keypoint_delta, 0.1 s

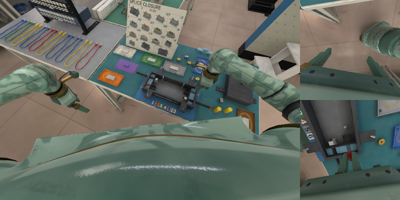R 281 504 304, -1 100 1, 37 0 93, 12. L -354 468 191, 1 100 0, 72 0 -69, 110. Base. Camera 614, 0 92 40, 100 0 0

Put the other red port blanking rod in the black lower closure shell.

R496521497503499513496499490 L500500500
